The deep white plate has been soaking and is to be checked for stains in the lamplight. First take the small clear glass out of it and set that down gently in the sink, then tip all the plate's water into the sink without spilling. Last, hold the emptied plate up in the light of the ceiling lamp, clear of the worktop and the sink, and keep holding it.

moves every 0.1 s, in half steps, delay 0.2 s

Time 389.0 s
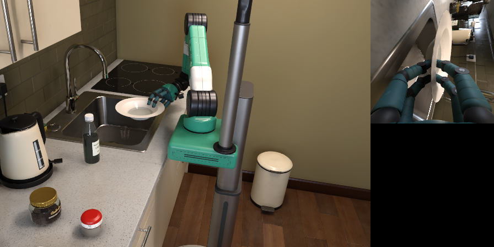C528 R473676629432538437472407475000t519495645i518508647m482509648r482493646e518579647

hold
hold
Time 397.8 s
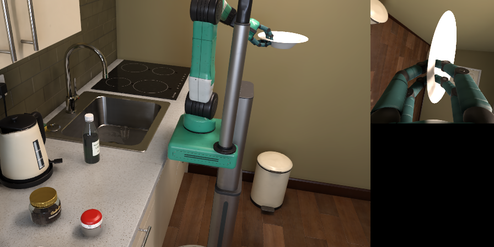C528 R603591645587545521543410512000t519494646i518507646m482507647r482493647e522548562

hold
hold
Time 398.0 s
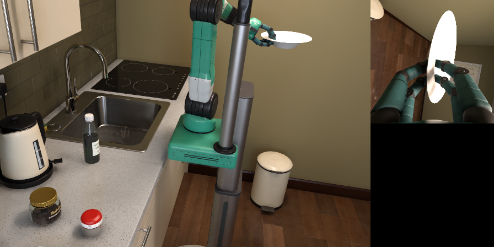C528 R605590642588544517543410510000t519494646i518507646m482507647r482493647e522548562

R500498502500500496500
R500498500501500494500
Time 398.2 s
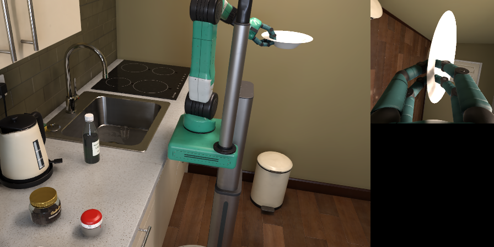C528 R605590642588544516543410508000t519494646i518507646m482507647r482493647e522548562

hold
hold
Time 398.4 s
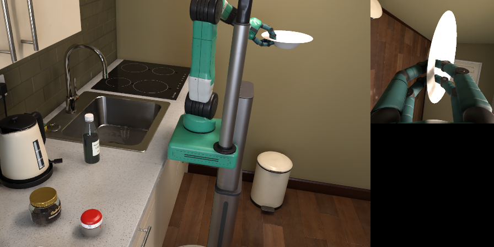C528 R605590642589544516543410508000t519494646i518507646m482507647r482493647e522548563

R498496500502500496500
hold
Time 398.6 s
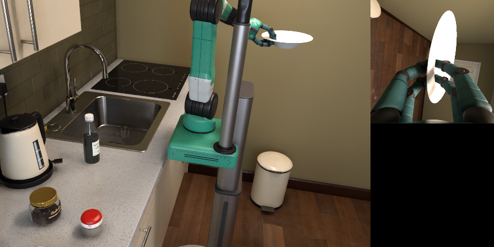C528 R605590642589543516542410508000t519494646i518507646m482507647r482493647e522548563

hold
hold
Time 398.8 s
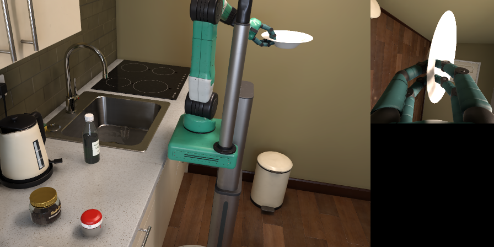C528 R605590642589542516542409508000t519494646i518507646m482507647r482493647e522548562

hold
hold
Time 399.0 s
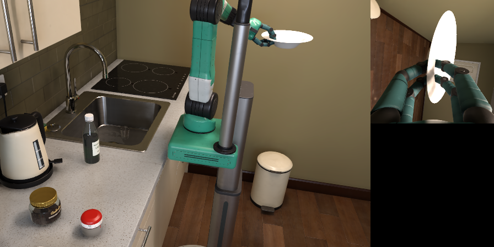C528 R605590642589542516542409508000t519494646i518507646m482507647r482493647e522548562

hold
hold
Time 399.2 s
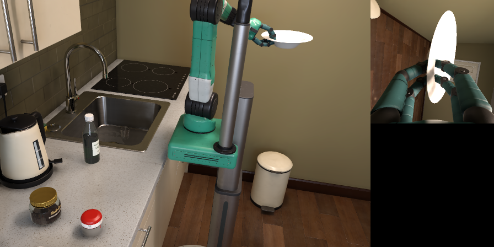C528 R605590642589542517542409508000t519494646i518507646m482507647r482493647e522548562

hold
hold
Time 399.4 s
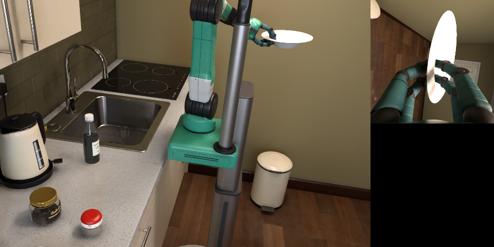C528 R605590642589542517542409508000t519494646i518507646m482507647r482493647e522548562

hold
hold
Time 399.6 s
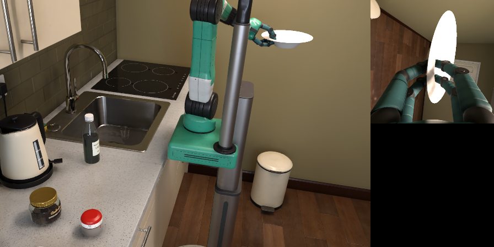C528 R605590642589542516542409508000t519494646i518507646m482507647r482493647e522548562

hold
hold
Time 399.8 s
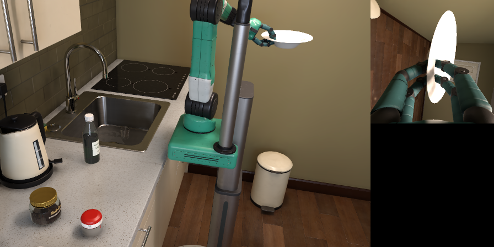C528 R605590642589542516542409508000t519494646i518507646m482507647r482493647e522548562

hold
hold
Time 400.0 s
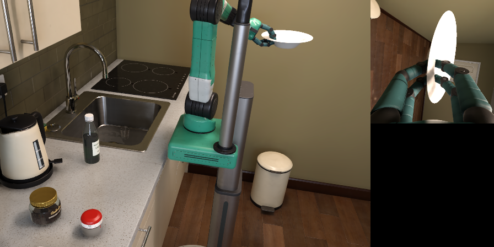C528 R605590642589542516542409508000t519494646i518507646m482507647r482493647e522548562

hold
